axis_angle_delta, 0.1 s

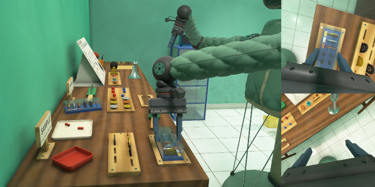R 515 -427 242, 32 -13 -94, -38 -92 0, 110. L 759 451 40, 1 31 -95, 100 -5 0, 59. Base. Camera 962 1151 383, -16 -95 -27, -99 16 2

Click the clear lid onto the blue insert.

right position: 0.0 0.0 0.0
left position: 0.0 0.0 -0.6; rotation: 0.32 0.91 -0.25 0.1; gripper: 5.3
base: 0.0 0.0 0.0
